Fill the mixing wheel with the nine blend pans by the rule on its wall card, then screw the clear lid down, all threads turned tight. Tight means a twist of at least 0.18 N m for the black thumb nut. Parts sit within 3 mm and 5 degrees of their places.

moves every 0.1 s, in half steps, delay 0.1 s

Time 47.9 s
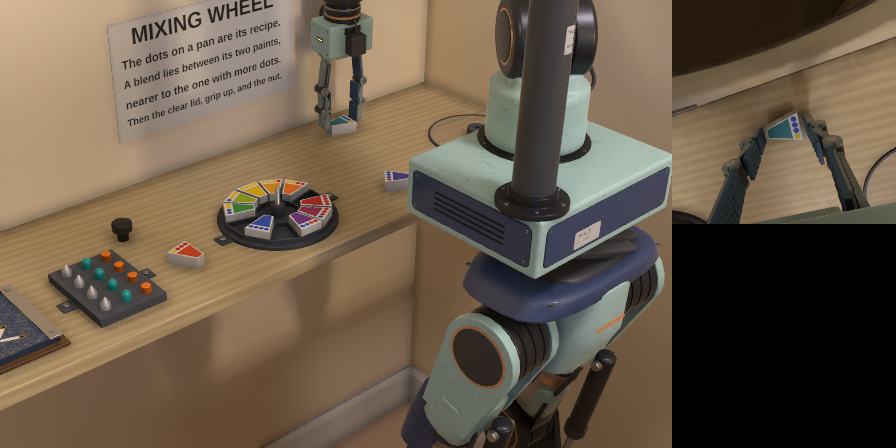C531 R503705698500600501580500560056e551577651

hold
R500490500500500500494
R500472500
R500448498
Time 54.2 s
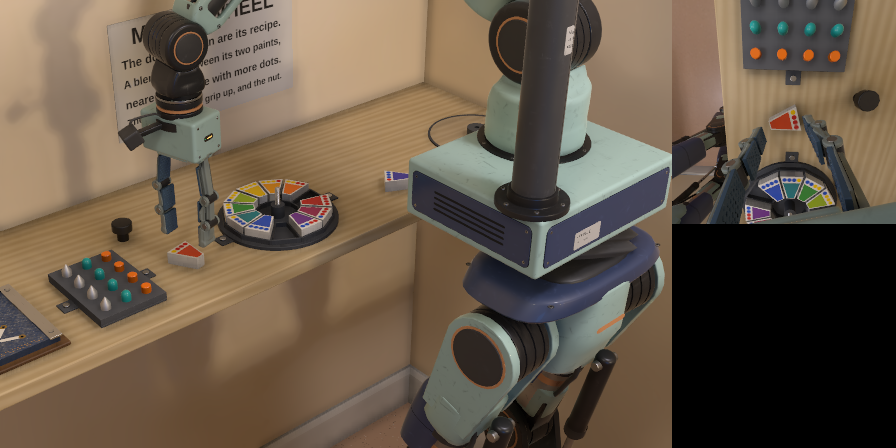C531 R447698587500600500416500555056e506573622

R502498500
hold
R500506500
R500516500
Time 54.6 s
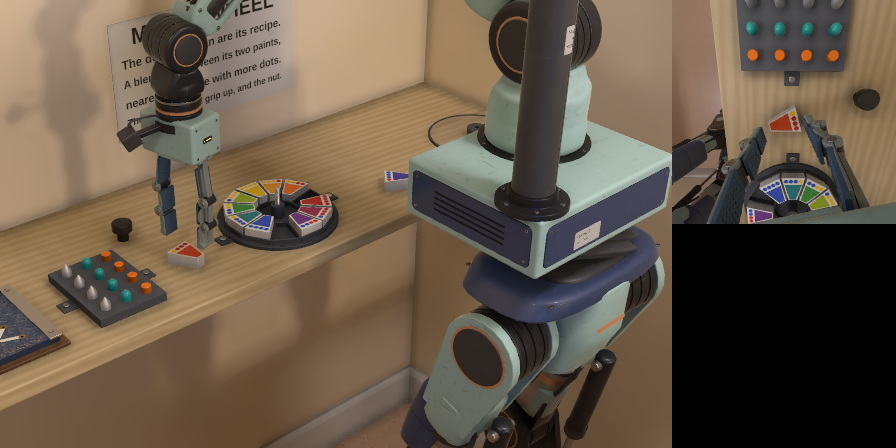C531 R447698587500600500417500556056e505573622

R502522500
R502524502
R500520500
R498514500
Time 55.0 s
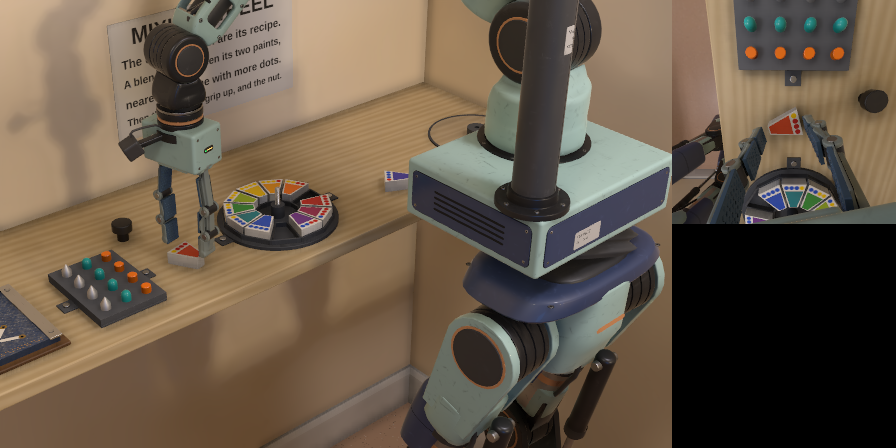C531 R447702587500600500417500556056e504575622

R500510500
hold
R500502500500500500486
hold
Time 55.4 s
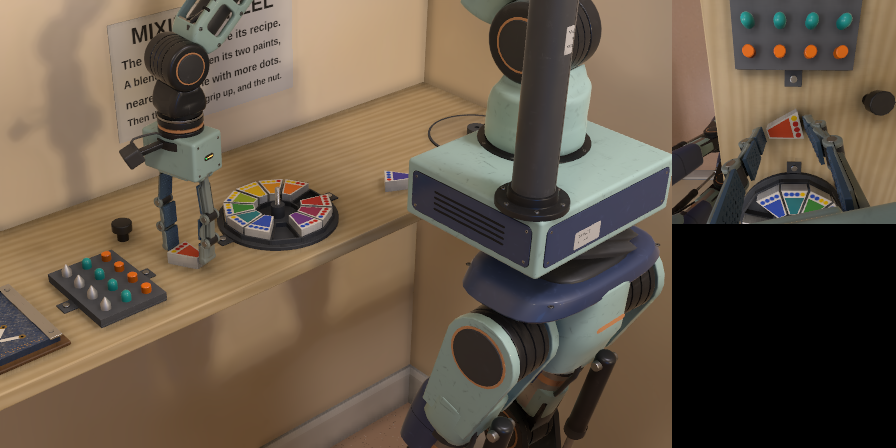C531 R447705587500600500417500556056e503577622

hold
hold
hold
hold
R500490500500500500494
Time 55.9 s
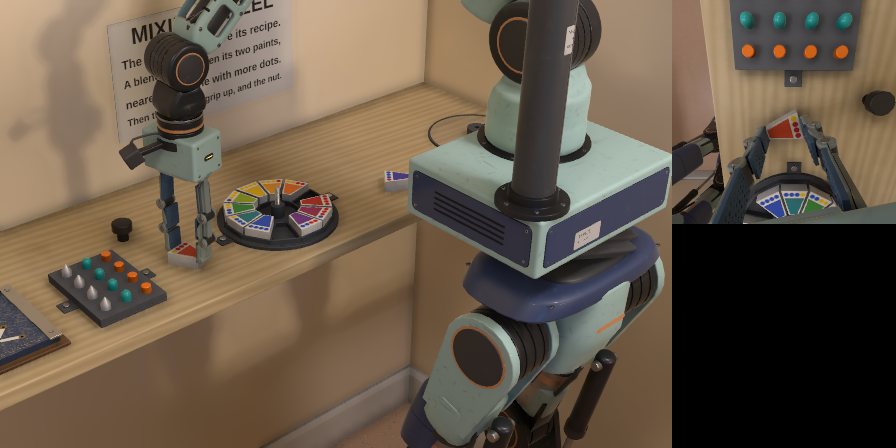C531 R447705587500600500417500556046e503577622

R500472500
R504448502500502500500
R507426505500506500500e537460504
R520430518500522500500
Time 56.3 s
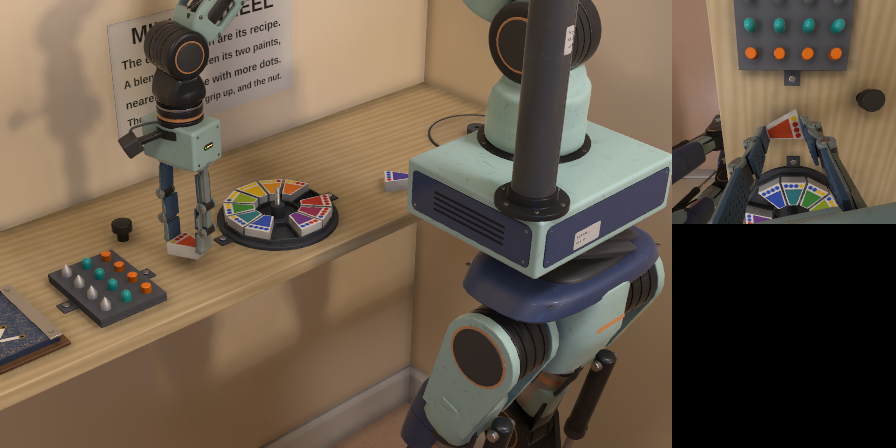C531 R447699587500600500417500556046e505573622

R538456538500546498500
R556478556498572500500
R572492573498590500500
R583498580498600500500
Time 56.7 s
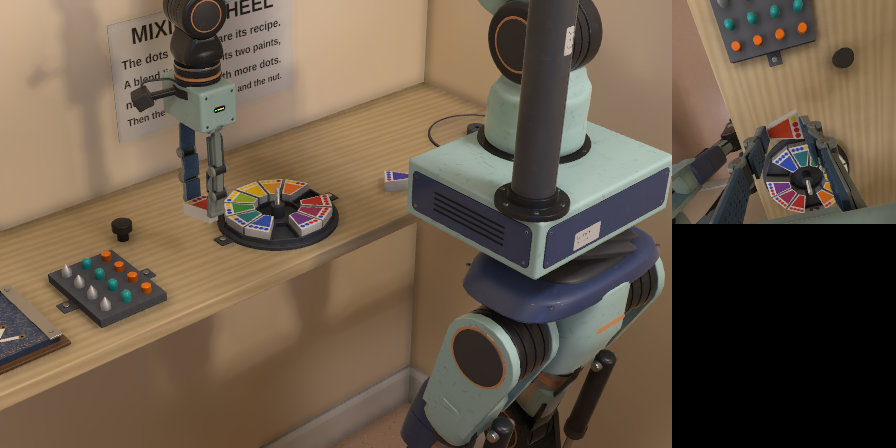C531 R455688594499600501440499580046e517562622

R583500582498602498500e562458497
R583500584500602498500e558464496
R583502584500602498500
R577502576500596500500
